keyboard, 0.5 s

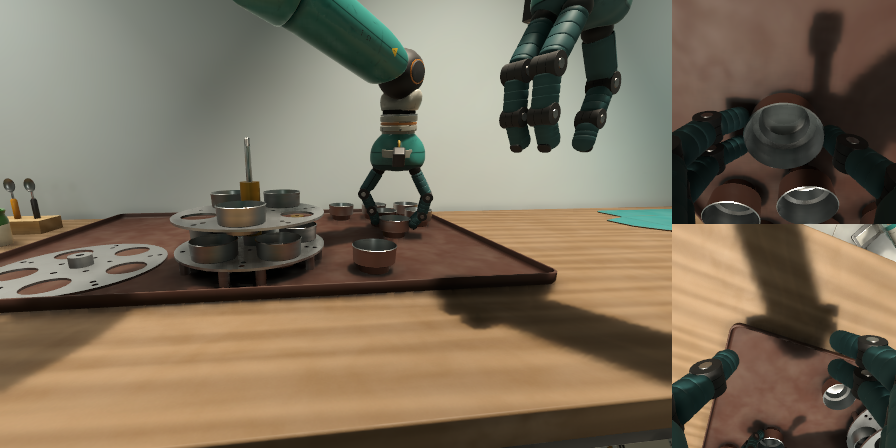R 200 -18 281, -1 100 0, -88 -1 -48, 65, tips 0 -42 145, 12 41 146, -12 40 146. L 106 111 539, 2 99 11, -98 0 21, 50, tips 0 34 146, 12 -33 147, -12 -33 147. Base. Head 27 13. Camera 150, 0 22 97, 100 0 0

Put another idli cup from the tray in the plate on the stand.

L> a5 r20 s4 e1 x17 thumb 0 -9 -2 index 0 7 -1 middle 0 6 -1
